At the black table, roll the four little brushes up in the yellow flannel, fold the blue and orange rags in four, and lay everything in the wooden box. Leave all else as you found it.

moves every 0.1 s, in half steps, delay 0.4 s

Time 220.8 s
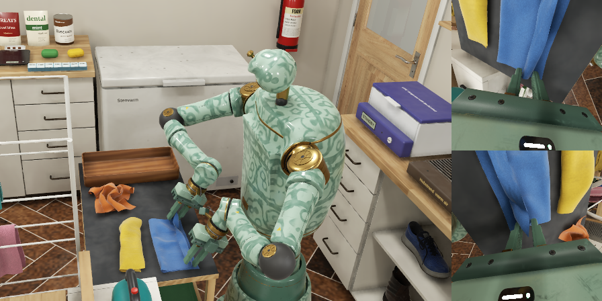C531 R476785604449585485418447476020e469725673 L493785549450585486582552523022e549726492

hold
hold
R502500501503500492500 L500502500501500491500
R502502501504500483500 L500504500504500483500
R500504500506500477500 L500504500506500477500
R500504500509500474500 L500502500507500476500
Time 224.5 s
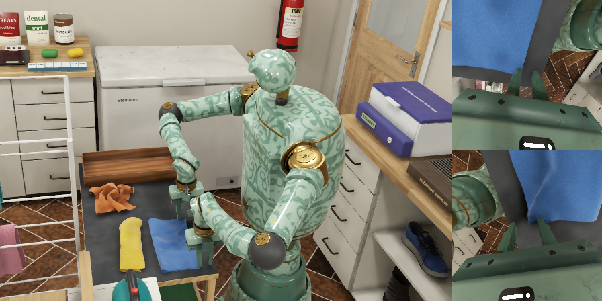C531 R488786609505600502404505473043e467721677 L505786552504600501596495528022e542718493

R494478508 L495480507498492503500
R492480511 L493484510499490502500
R487480515499500502500 L490486515500486500500
R481480520 L486488517500482500500
R475482524 L481488523500476500500
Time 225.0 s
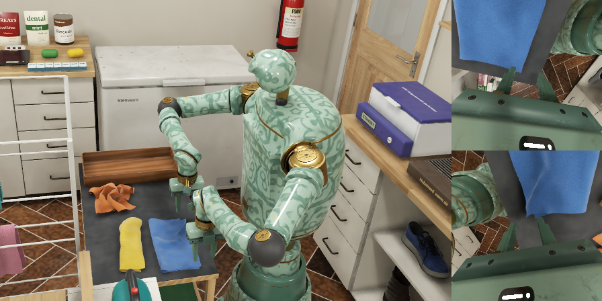C531 R487780611501600500404501472043e466717679 L504781553500600500594500533046e541716492

R469482530 L477488528500472500500
R464482533 L474488533498470499500
R462482537 L474490536498468499500
R458482539 L472490539499466502500
R456484537 L471490541499464502500
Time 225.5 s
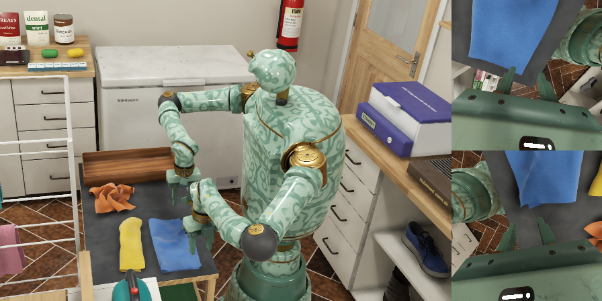C531 R482775616500600500404500472043e466713688 L500777558500600500587500550046e534713496

R456484537 L468490541499464502500
R456484537 L468492541500464500500
R457486536 L471494541500464500500
R458488531 L473496537497466500500
R460490528 L476496534499468502500
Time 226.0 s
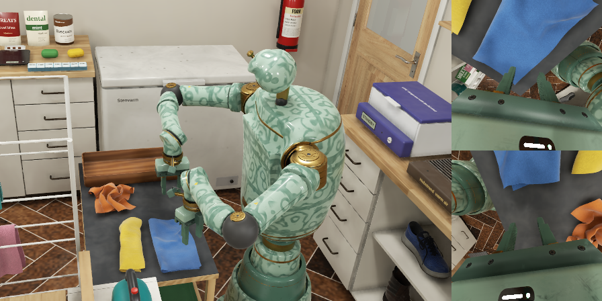C531 R472770625501600499404500472043e467710697 L493774567500600499569501572046e524711503

R464490526 L478498534500470500500
R467492523503500500500 L480500532500472500500
R468492521 L480502532499472502500
R466492520 L480506532499470502500
R464492519 L480508532499470502500
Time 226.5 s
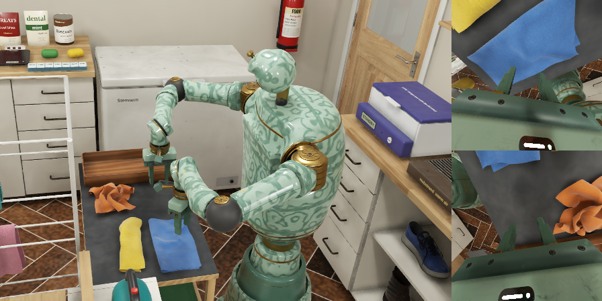C531 R459767635501600499404500472043e470708707 L485773578500600498540502592046e512707515

R464492519 L480508532499470502500
R464494519 L481508533499472502500
R466494517 L481510533499472502500
R468494517 L482512532499472502500
R470494515 L485512528500474500500
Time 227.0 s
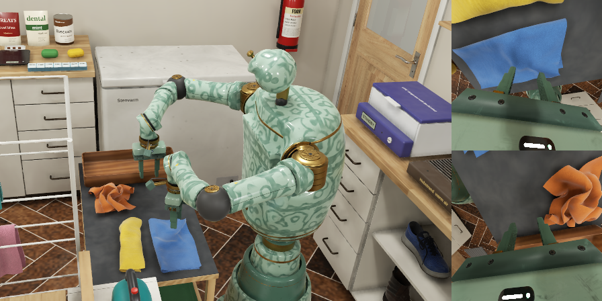C531 R451765640501600500404501472043e471707709 L479774586501600497516503599046e507706523

R472496512 L486510527500476500500
R475496511 L485508524499480502500
R477496511 L488508521499482502500
R483496510 L491506516499484502500
R488496506 L494504513499488502500
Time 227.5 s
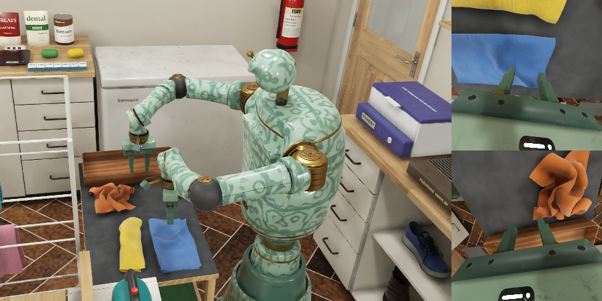C531 R442764645501600500404501472043e471707710 L474777595501600496490504599046e502707533

R493498503 L497502508500494500500
hold
hold
hold
L502504501
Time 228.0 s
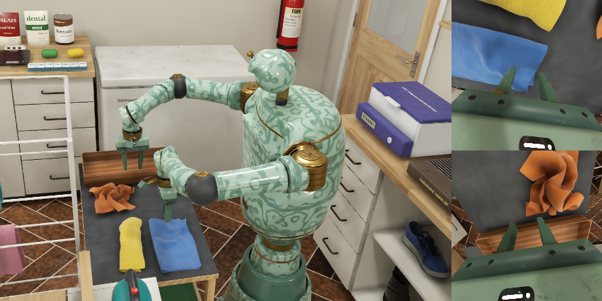C531 R436763647501600500404501472043e471707710 L471779600501600495474505596046e500707539

L500510503
L502514504
L504514505
L505516503
L503516502
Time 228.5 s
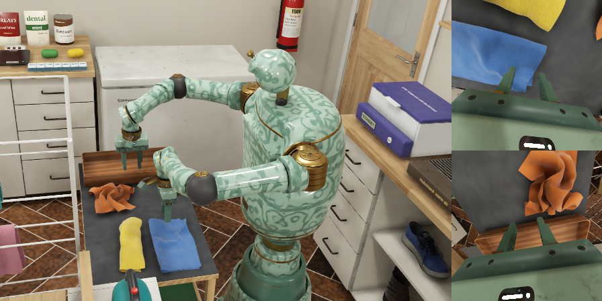C531 R436763647501600500404501472043e471707709 L471780600502600495473505596046e500707540

L502516501
L500512503
L502510501
L502508501
L502508501
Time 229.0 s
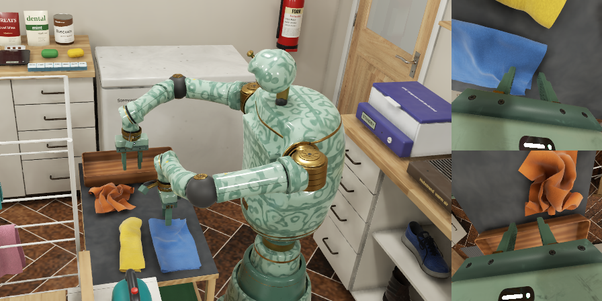C531 R436763647501600500404501472043e471707709 L471785602502600495473505596046e500711541

L502506501
L500506500
L500504500
L501504498
L501506498
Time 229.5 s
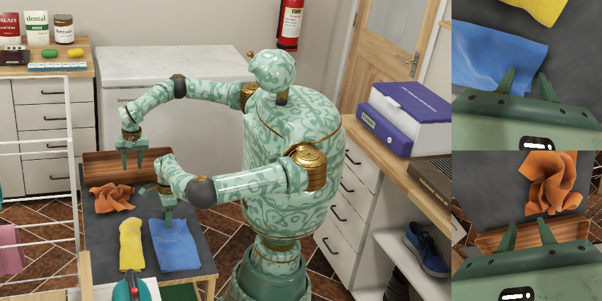C531 R436763647501600500404501472043e471707709 L471788602502600495473505596046e500712542

hold
hold
L501506498498500499493
L502504497
L503504492497500500493
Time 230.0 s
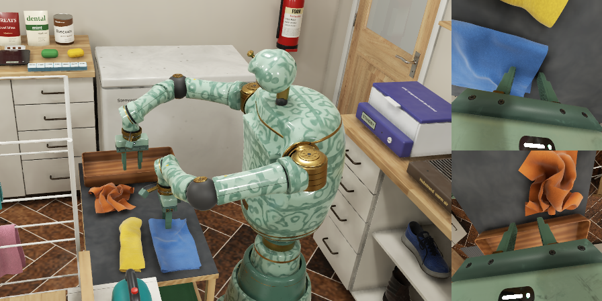C531 R436763647501600500404501472043e471707709 L471788602501600496473504596045e500713541

R500498500 L504504491497500500493
L504504488
L503504490498500499497
L503504490
L503504492
hold
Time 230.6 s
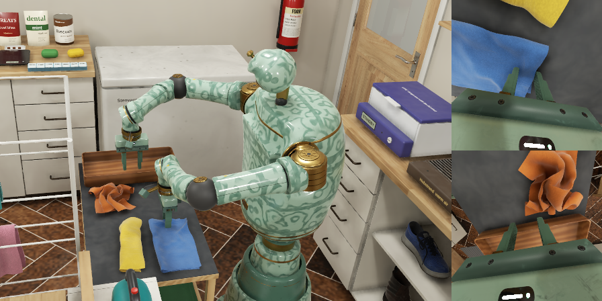C531 R436763647501600500404501472043e471707709 L472788601501600496473504596032e501713541

hold
L503504492498498499493
L503504490
L503504492498500499493
L504504491
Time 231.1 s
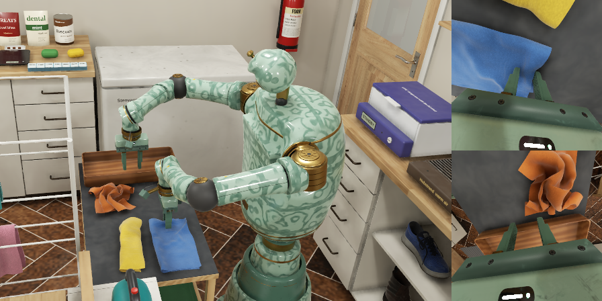C531 R436763647501600500404501472043e471707709 L472788600501600496473504596029e501713540

L503504492500500500494
L504504491
L503504492498500499497
L501504491
L500504493497500500497
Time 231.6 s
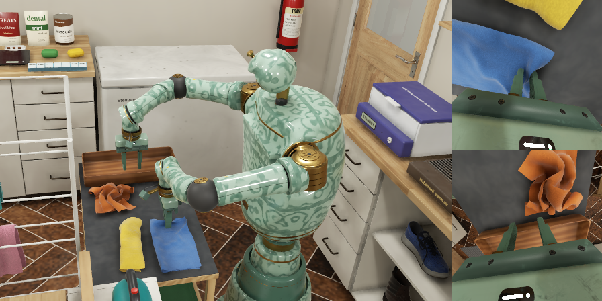C531 R436763647501600500404501472043e471707709 L472788598501600494473506596010e501712539

L500504493
L503504492
L503504492498500499500
L502504494498500499497
hold
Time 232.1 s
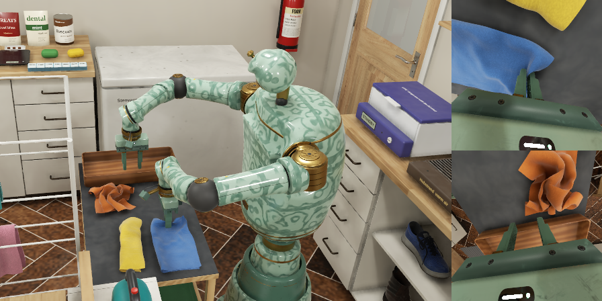C531 R436763647501600500404501472043e471707709 L472788598501600494473506596005e501712538

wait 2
L504498498
L505490496
L503484495502500501500e505498486
L503478495504500501500
L502476494504500501500
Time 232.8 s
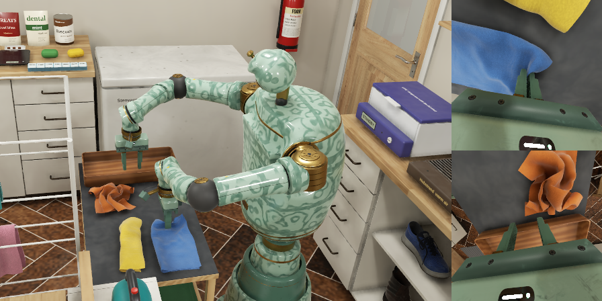C531 R436763647501600500404501472043e471707709 L472788597502600493473507596004e501712538

L503474492504500501500
L504472488504500501500
L504468483504500501500
L508466479506500502500
L509464474506500502500
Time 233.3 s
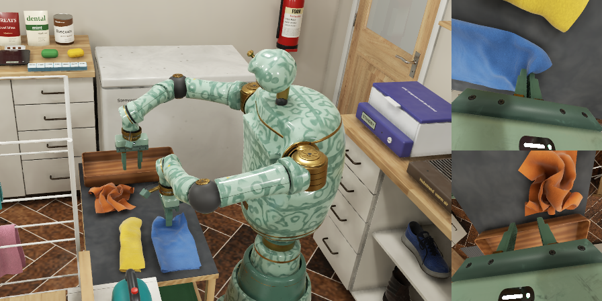C531 R436763647501600500404501472043e471706709 L473783595501600495473505596004e502710535

L509468470509500501500
L509472467509500501500
L510478465510500503500
L511482464512500504500
L512484462515500503500
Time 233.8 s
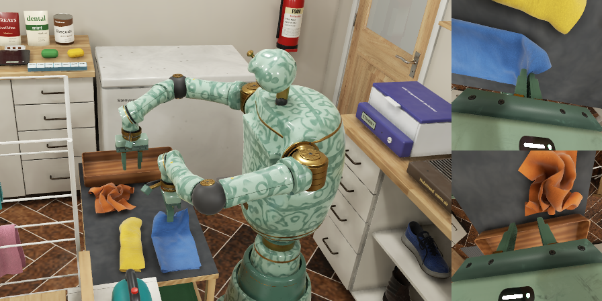C531 R436763647501600500404501472043e471707709 L475775591500600500473499596004e505705526

L512488462517500504500
L510490468515500503500
L509492474510500503500
L505496486
hold
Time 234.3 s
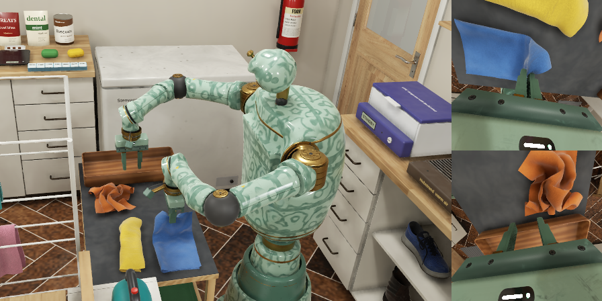C531 R436763647501600500404501472043e471707709 L477769581497599511473488596004e514704512

hold
L500498500
L501498498502500501500
L504502491506500502500
L507506483510500503500
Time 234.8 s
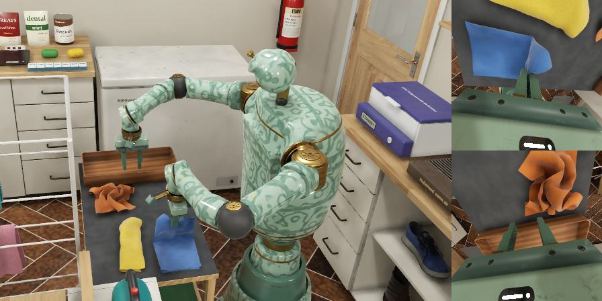C531 R436763647501600500404501472043e471707709 L479768575494598519474480594004e521706505

L507508476512498504500
L509508474515498503500
L510510473515500503500
L509510470515500506500
L508512471514500505500
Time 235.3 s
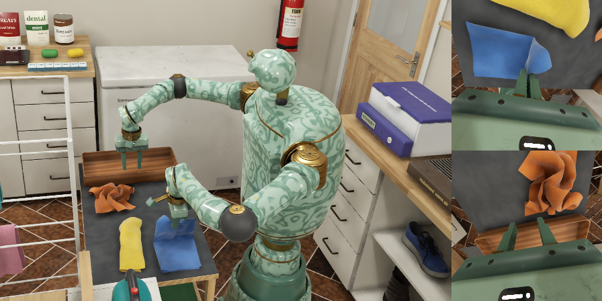C531 R436763647501600500404501472043e471707709 L480768573493597524474475593004e526708500

L509512474515500503500
L507514480513500502500
L506518482512500504500
L504522483512500504500
L504524483510500503500
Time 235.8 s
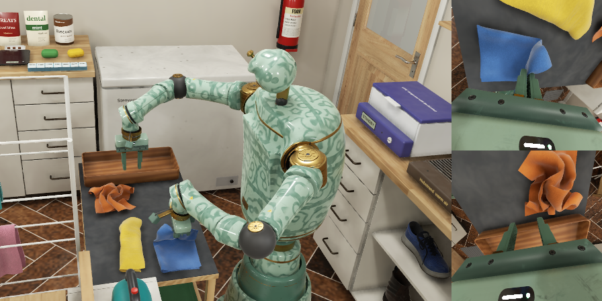C531 R436763647501600500404501472043e471707709 L482771566489593535475463589004e537712494

L506526485510500503500
L506526485509498504500
L505524486509498504500
L504520488508500503500
L503518492506500502500
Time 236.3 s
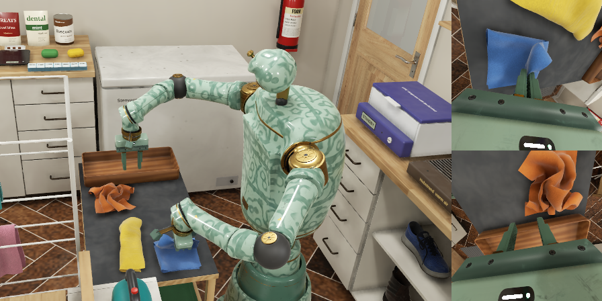C531 R436763647501600500404501472043e471707709 L483776561487588546476453585004e545717491

L503514495504500501500
L502506497
L501500498502500501500
hold
hold
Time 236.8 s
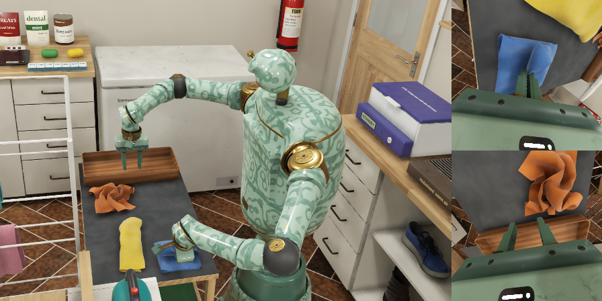C531 R436763647501600500404501472043e471707709 L484783557485584552477446581004e551720490

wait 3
L502500501498500499521
hold
L501500498496500499500
L501498498494500498500
L501498498494500498500
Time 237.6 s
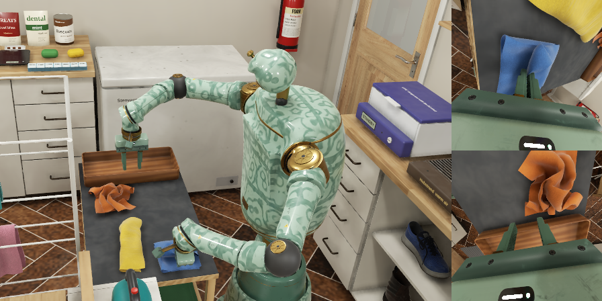C531 R436763647501600500404501472043e471707709 L484784557484583553477444580004e552721489

L500500500494500498500
L502500501
L502498501498500499500
hold
hold
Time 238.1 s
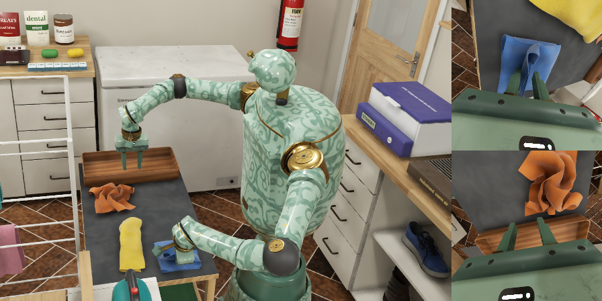C531 R436763647501600500404501472043e471707709 L484784556486585550476448582025e550720490

hold
L501500498491500499500
L502502497485500497500
L501502496481500496500
L503504495479500495500
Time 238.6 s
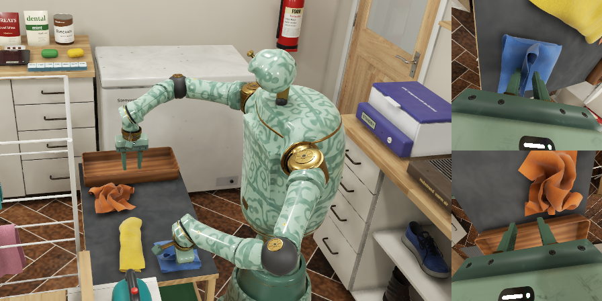C531 R436763647501600500404501472043e471707709 L484784556486587548476450583025e550720490

L503504495477502494500
L502504494476500493500
L501504496477500494500
L502504494480500493500
L504502491483500496500
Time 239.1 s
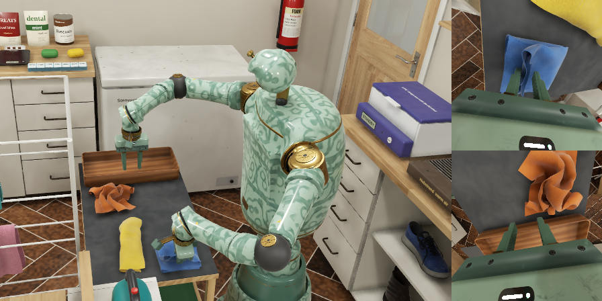C531 R436763647501600500404501472043e471707709 L485785555490593535475464590025e545718491

L504500491485500497500
L505500489486500495500
L505500486486500495500
L505500486488500496500
L506502485490502497500
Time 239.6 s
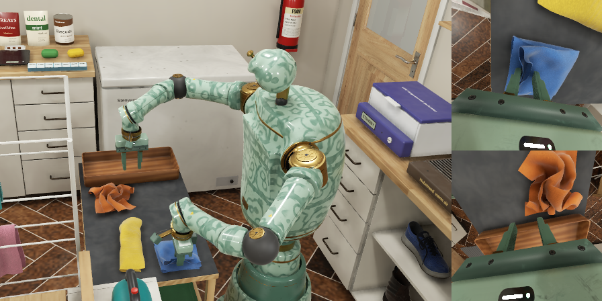C531 R436763647501600500404501472043e471707709 L485786553495598517473482595025e538716494

L506502485491500499500
L504500483491500499500
L504498483492500497500
L506498485494500498500
L507498483494500498500
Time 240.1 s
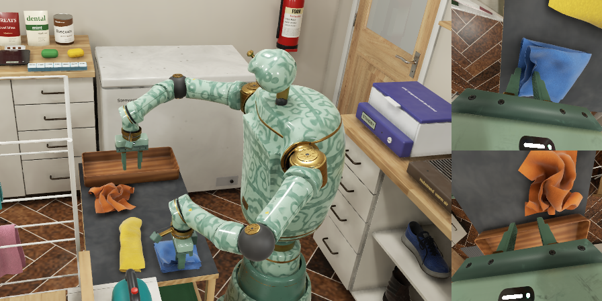C531 R436763647501600500404501472043e471707709 L486786549498600505473495596025e535714495

L506498482494500498500
L504500483496500499500
L506500485496500499500
L505498486
L503498490498500499500
